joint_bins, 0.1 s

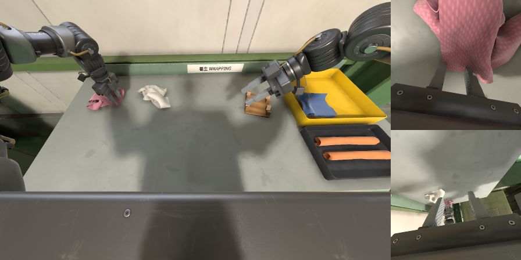R joints 108 57 -100 118 -46 30 75, 466 -183 188, -3 71 -70, -100 -3 1, 49. L joints 105 35 -129 69 -65 22 24, 615 410 22, 0 0 -100, 98 -20 0, 36. Torso joints 632. Base. Head 0 58. Camera 119 0 514, 53 0 -85, 0 -100 0

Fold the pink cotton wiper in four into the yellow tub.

128 128 128 128 128 128 128 114 128 128 128 128 128 128 128 84 128 128 128 128 128 128
